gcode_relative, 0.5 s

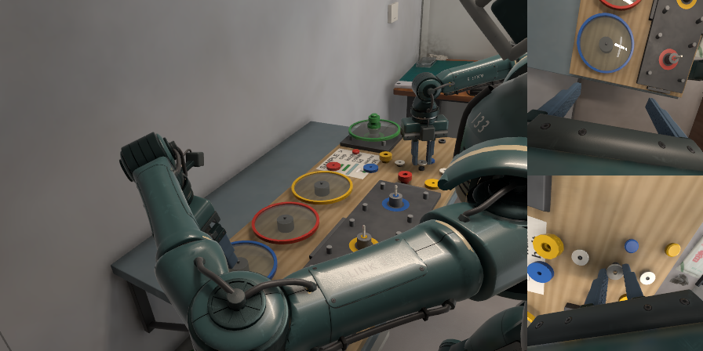R 334 -399 900, 0 0 -100, -85 -53 0, 26. L 482 295 1031, 0 -28 -96, -100 0 0, 110. Base. Camera 17 674 1478, 56 -68 -48, -81 -58 -12

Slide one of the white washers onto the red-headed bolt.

T1 G91 G1 X-1.9 Y54.6 Z78.1 A0.0 B-0.3 C6.9 S0.0
